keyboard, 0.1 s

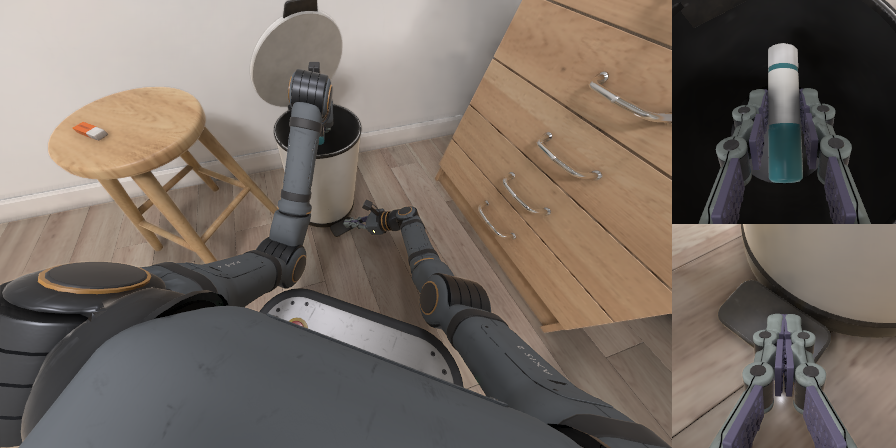R 48 700 445, -75 58 31, 37 -1 93, 0. L -46 382 561, -1 74 67, 100 -2 3, 24. Camera 734, 0 85 53, 100 0 0

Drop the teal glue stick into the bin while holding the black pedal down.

L> x5
